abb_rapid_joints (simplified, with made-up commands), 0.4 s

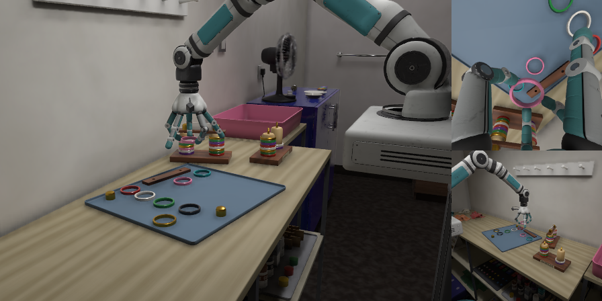R joints 7 46 82 0 53 13, 680 -77 139, -1 1 -100, 93 -36 -1, 54, tips 0 -37 138, 105 -34 136, 20 28 135, -20 27 134, -102 -33 138. Torso joints 741. Base. Camera 36 965 443, 43 -86 -27, -89 -45 0
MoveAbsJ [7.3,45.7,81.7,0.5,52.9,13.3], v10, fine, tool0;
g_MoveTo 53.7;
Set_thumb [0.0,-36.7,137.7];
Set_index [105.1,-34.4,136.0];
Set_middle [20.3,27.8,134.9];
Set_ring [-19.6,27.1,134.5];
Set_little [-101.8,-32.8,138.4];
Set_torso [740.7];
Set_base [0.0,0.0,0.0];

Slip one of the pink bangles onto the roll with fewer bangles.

MoveAbsJ [16.1,42.7,83.0,0.2,55.1,9.7], v300, fine, tool0;
g_MoveTo 39.0;
Set_thumb [0.0,-33.1,136.4];
Set_index [105.0,-34.5,136.3];
Set_middle [18.6,24.5,133.3];
Set_ring [-18.0,25.7,133.5];
Set_little [-101.5,-32.6,138.7];
Set_base [0.0,-0.1,0.0];
